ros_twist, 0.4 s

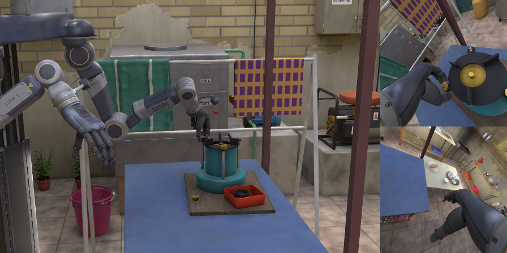R 463 -204 331, 0 0 -100, 100 0 0, 96, tips 15 -12 123, 21 106 124, 4 106 125, -13 107 122, -28 104 102. L 424 493 200, 0 0 -100, 8 -100 0, 31, tips 15 -24 125, 24 -70 125, 6 -70 125, -10 -41 66, -22 -39 60. Base. Camera 1268 -1162 735, -46 85 -26, 88 48 -1

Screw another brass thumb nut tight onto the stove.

right_twist: {linear: {x: 0.000, y: 0.001, z: 0.000}, angular: {x: 0.00, y: 0.00, z: 0.00}}
right_gripper: {position: 0.096}
right_thumb: {thumb_x: 0.000, thumb_y: 0.000, thumb_z: 0.000}
right_index: {index_x: 0.000, index_y: 0.000, index_z: 0.000}
right_middle: {middle_x: 0.000, middle_y: 0.000, middle_z: 0.000}
right_ring: {ring_x: 0.000, ring_y: 0.000, ring_z: 0.000}
right_little: {little_x: 0.000, little_y: 0.000, little_z: 0.000}
left_twist: {linear: {x: 0.002, y: 0.000, z: 0.000}, angular: {x: 0.00, y: 0.00, z: 0.41}}
left_gripper: {position: 0.016}
left_thumb: {thumb_x: 0.000, thumb_y: -0.015, thumb_z: 0.000}
left_index: {index_x: 0.000, index_y: 0.018, index_z: 0.000}
left_middle: {middle_x: 0.000, middle_y: 0.017, middle_z: 0.000}
left_ring: {ring_x: 0.000, ring_y: 0.000, ring_z: 0.000}
left_little: {little_x: 0.000, little_y: 0.000, little_z: 0.000}
cmd_vel: {linear: {x: 0.000, y: 0.000}, angular: {z: 0.000}}
